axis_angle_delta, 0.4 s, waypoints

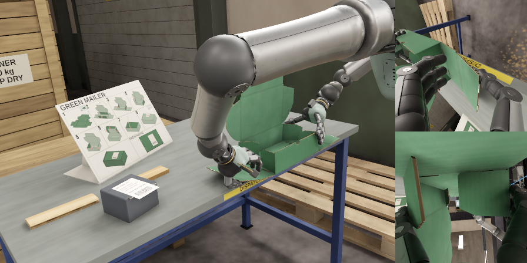R 498 -109 58, -3 88 -47, -100 -3 1, 126, tips 0 -93 133, 23 82 141, 0 85 139, -23 83 141. L 422 263 52, 21 -69 -69, 16 72 -68, 51, tips 0 36 145, 23 -33 146, 0 -33 147, -23 -32 146. Base. Camera -277 969 541, 75 -58 -33, -63 -77 -8

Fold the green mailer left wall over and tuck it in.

right position: 0.0 0.1 -0.2; rotation: 0.08 -0.77 -0.63 0.4; gripper: 12.6; thumb: 0.0 0.9 0.6; index: 0.0 -0.9 0.4; middle: 0.0 -0.3 0.1; ring: 0.0 -1.2 0.5
left position: -1.6 -0.6 1.2; rotation: 0.23 -0.71 -0.67 36.2; gripper: 5.1; thumb: 0.0 -0.1 -0.1; index: 0.0 0.0 0.0; ring: 0.0 0.0 0.0
base: 0.0 0.0 0.0
